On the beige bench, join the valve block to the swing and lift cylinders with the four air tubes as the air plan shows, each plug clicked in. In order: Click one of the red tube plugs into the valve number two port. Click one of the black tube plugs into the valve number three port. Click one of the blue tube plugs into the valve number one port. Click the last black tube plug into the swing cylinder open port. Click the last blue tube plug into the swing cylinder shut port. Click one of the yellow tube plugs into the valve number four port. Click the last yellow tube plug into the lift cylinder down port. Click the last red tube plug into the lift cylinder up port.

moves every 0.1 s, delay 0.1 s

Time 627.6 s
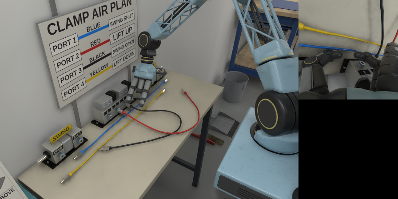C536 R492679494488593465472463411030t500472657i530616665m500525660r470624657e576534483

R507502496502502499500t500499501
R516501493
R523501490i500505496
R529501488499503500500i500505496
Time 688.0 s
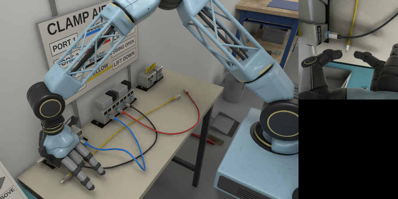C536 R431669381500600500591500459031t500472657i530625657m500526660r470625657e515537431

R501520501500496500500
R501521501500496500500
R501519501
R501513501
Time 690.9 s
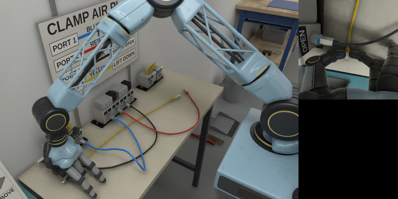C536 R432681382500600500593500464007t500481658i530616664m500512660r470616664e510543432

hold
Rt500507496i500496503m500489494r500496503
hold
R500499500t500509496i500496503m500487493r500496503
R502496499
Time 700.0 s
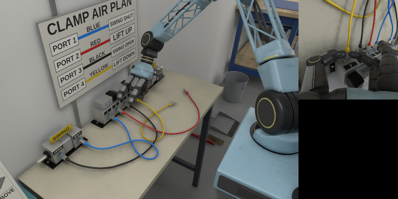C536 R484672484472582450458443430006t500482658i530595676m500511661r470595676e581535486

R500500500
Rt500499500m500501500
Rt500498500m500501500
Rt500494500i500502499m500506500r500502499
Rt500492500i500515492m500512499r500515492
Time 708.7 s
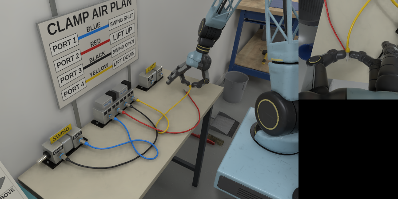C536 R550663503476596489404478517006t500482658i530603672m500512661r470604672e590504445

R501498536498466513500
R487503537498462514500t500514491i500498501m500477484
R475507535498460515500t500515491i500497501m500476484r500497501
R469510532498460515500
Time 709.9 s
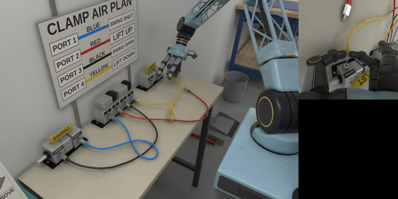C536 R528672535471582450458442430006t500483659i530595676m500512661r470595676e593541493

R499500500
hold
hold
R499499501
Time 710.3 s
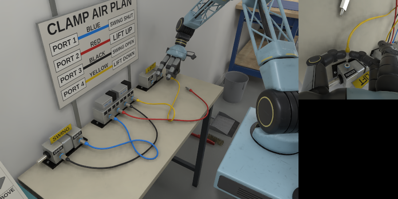C536 R527673536471582451458442430006t500483659i530595676m500512661r470595676e593542493

R497499503
R495498504500499499500
R495498504
R495498503
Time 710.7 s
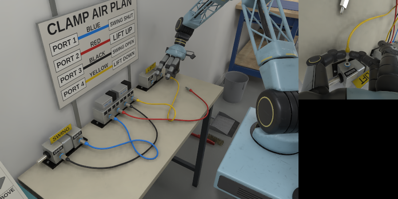C536 R526672537471582450458443430006t500483659i530595676m500512661r470595676e592542494

R495499503
R495500502
R496501501
R497502501
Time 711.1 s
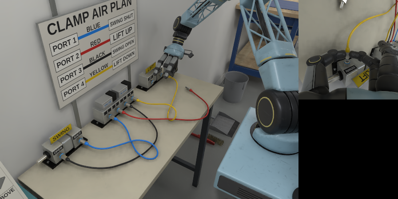C536 R524672538472582450458443430006t500483659i530595676m500512661r470595676e591543494

R496502501
R496501502
R496499503
hold
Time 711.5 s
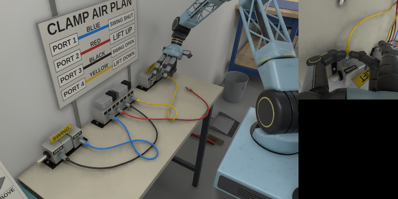C536 R523673538472582450458443430006t500483658i530595676m500512661r470595676e590544495

R498500502
hold
hold
hold
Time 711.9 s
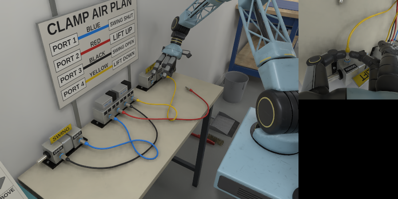C536 R522672539472582450458443430006t500483659i530595676m500512661r470595676e589545495

R498499502
R496500503e494501500
R494500504
R493499505
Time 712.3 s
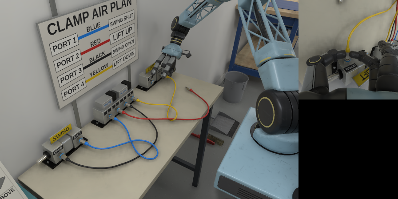C536 R521672539472582450458443430006t500483658i530595676m500512661r470595676e589545495

R492499506
R492500506
R493500505
hold
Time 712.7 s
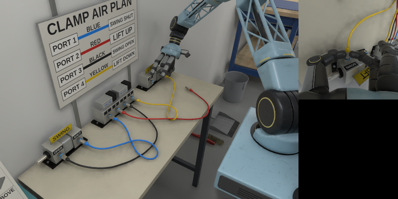C536 R520672540472582450458443430006t500483658i530595676m500512661r470595676e587546496

R497499502
R500499501
R502500500
R503500499
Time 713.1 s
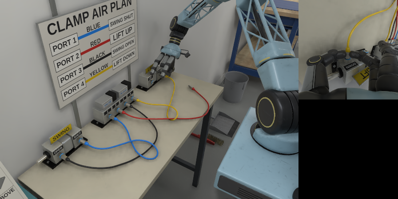C536 R520672540471582450458443430006t500483658i530595676m500512661r470595676e588545495

hold
hold
hold
hold
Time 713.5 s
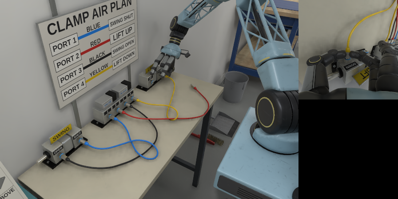C536 R520672540471582451458443430006t500483658i530595676m500512661r470595676e588545495

R501500499t500509495m500485492
R500500500t500501500m500498500
Rt500499500m500501500
hold
Rt500498499m500501499
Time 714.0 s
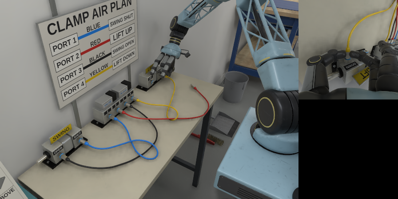C536 R520672540471582450458443430007t500483659i530595676m500513662r470595676e588545495

Rt500498500
Rt500495500m500504500
Rt500493500i500515492m500509499r500514493
Rt500490500i500517491m500513499r500517491
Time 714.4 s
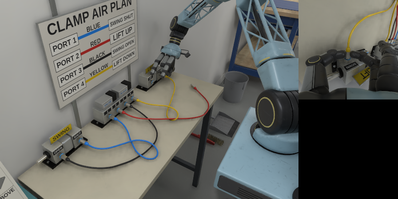C536 R520672540472582450458443430011t500481658i530595676m500515661r470595676e588545495

Rt500493500i500521487m500509499r500517490
Ri500516489r500516489
Rt500499500i500513490m500501500r500514490
R502496501i500508493
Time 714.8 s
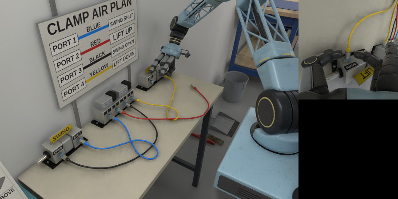C536 R520672540472582450458443430030t500472658i530616664m500526660r470614666e588545495

R505491504i500504496r500505495
R513483503502501499500i500503497
R520477500503504497500r500503497
R529477492507508494500e518464473
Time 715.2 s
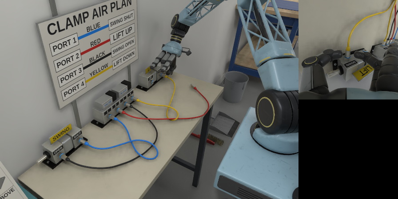C536 R523669541472583451457444429031t500472658i530620661m500526660r470621661e589543494

R536484484511513491500e527457465
R540490478513515488500i500504496e531455459
R541494476514516487500r500505496e526459457
R540499476514516487500i500504496e511461455
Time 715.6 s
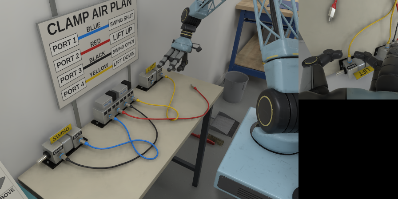C536 R537662536476591467439459432031t500472658i530622659m500526660r470622660e599526480

R540503476514517487500i500503497r500503497e496465454
R536506478512515488500e488472460
R530512482509511491500e488484474
R522514488505506494500
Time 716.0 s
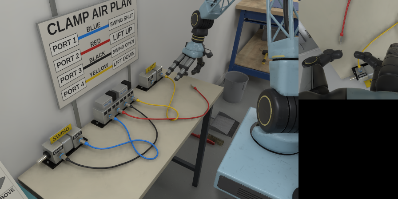C536 R553664526488599490419484443030t500472658i530621660m500526660r470625657e600512462

R514512493i500503497
R507507497
R503503499500500499500
Ri500503497
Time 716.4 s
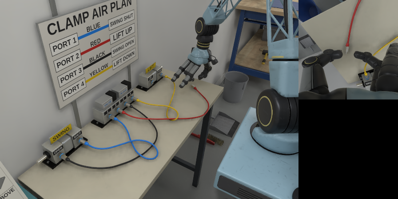C536 R560668523492600495416491447030t500472658i530620661m500526660r470625657e598511460

hold
hold
R499505501500499500500i500503497
R497511501500498500500
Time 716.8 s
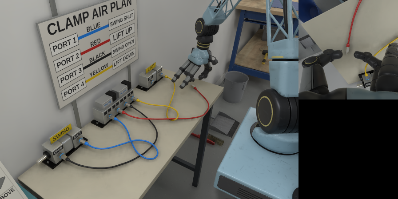C536 R560669523493600495415492447030t500472658i530619662m500526660r470625657e598511460

R496519502500497501500i500503497
R496522502500497501500i500507494
R498521502501498500500i500507494
R499517501501499500500
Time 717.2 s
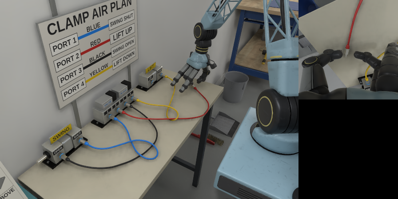C536 R559675523492600495417491444030t500472658i530618663m500526660r470625656e597514465

R500512500
R500508500
hold
hold
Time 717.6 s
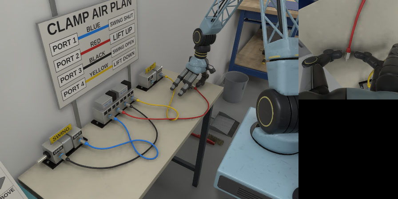C536 R559681524493600495418491444030t500472658i530624657m500526660r470625656e596517469

hold
hold
Rt500502500m500498500
Rt500505500m500495500
R501500500
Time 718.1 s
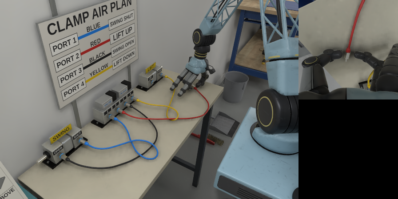C536 R559681524493600496418491444030t500472658i530625657m500526660r470625656e596517469

Rt500504500m500495500
Rt500503500m500495500
Rt500503500m500495500
Rt500503500m500495500
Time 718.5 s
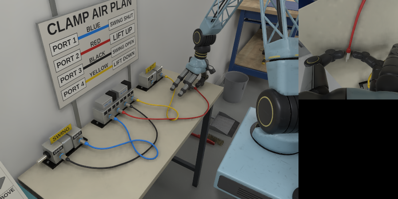C536 R559681524493600496418491444020t500477658i530625657m500520660r470625656e596517469

Rt500504499m500495500
Rt500504499m500495500
Rt500504499m500495500
Rt500502499m500496498r500499501
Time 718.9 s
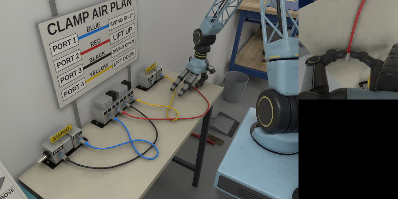C536 R559681524493600496418491444011t500480658i530625657m500515660r470625656e596517469

Rt500503498i500498502m500494497r500496504
Rt500503498i500497503r500494505
hold
Ri500497502r500497502
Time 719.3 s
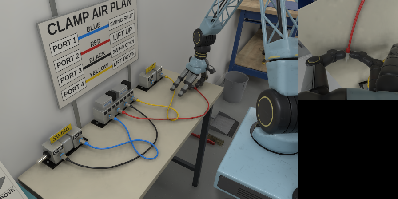C536 R559681524493600496418491444008t500481658i530623658m500513660r470623659e596517469

Rt500503499i500498502m500494497r500496503
Rt500504498i500497502m500493496r500496503
Ri500495504m500492496r500495504
R500499500
Rt500505497i500495504m500490495r500496503
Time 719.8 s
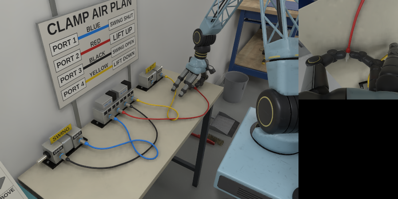C536 R559681524493600496418491444008t500482658i530618662m500513660r470616664e596517469

hold
Rt500507497i500497502m500489494r500496503
hold
R500499500t500508496i500498501m500488493r500496503
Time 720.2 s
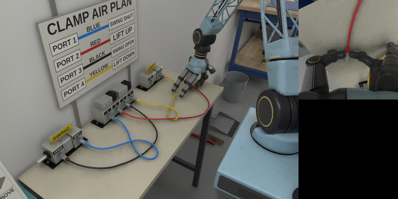C536 R559681524493600496418491444007t500482658i530613666m500512660r470613666e596517469

R500495500i500497502m500487493
R500490499t500509496i500496503m500486493r500497502
R499481499i500495503m500485492
R496473498499498500500
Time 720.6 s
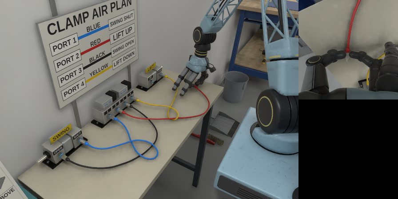C536 R559678524493600496418491444007t500482658i530610669m500512660r470610669e597516467

R489467495499494501500t500511494m500483490r500497501
R479467491498491501500i500498501m500482489r500497502
R464475486498488501500i500497501r500496502
R451486482497485502500t500512493i500497502m500481488r500496502
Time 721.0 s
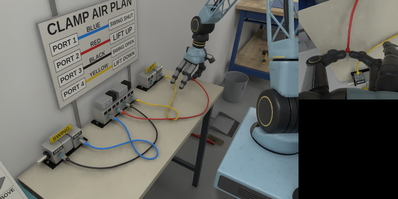C536 R553665521492599494424490436007t500482658i530606671m500512661r470607670e598511460

R444496481497483502500
R443502484497483503500t500513493i500498502m500480487r500497502
R446510489497486502500
R453516496498489502500t500513492i500497501m500478486r500497502
